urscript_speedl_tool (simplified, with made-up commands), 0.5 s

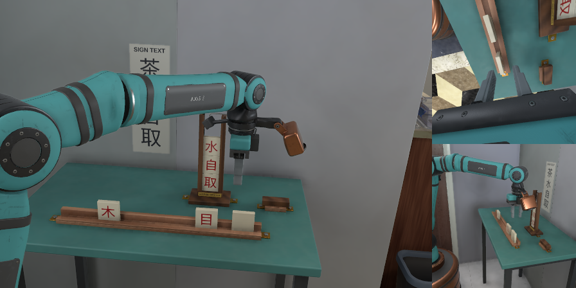R 74 454 964, -1 100 0, 9 0 100, 33. Camera 612, 1 36 93, 100 -4 0

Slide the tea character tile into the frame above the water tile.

speedl(in_tool([-0.021, -0.016, 0.087, 0.00, 0.00, 0.00]), a=5)
rq_move(178)
